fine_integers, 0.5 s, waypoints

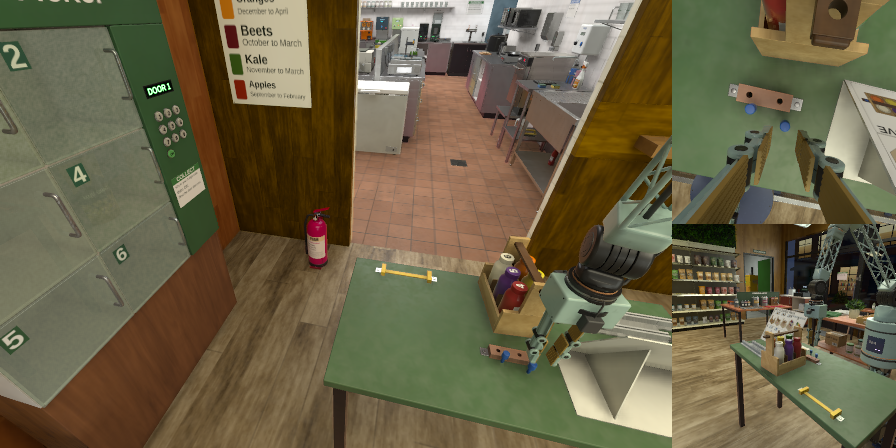R 614 -177 107, 0 0 -100, 9 -100 0, 36. Base. Camera 65 231 814, 79 20 -57, 24 -97 0
61425,-17743,10679,31376,1340,-55,3597,0,0,0

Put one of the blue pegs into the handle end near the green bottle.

61422,-17795,5465,31374,1348,-47,3597,1,-4,1
